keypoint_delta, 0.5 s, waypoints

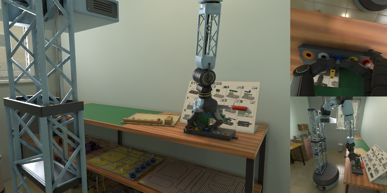R 311 294 1007, 14 97 22, -86 1 51, 14, tips 0 -21 158, 30 94 176, 0 17 160, -30 95 177. Base. Camera 332, 0 12 99, 100 1 0

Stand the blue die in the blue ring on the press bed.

R500499500504500498497500502t500497500i500505498m500503500r500504498 B500500500
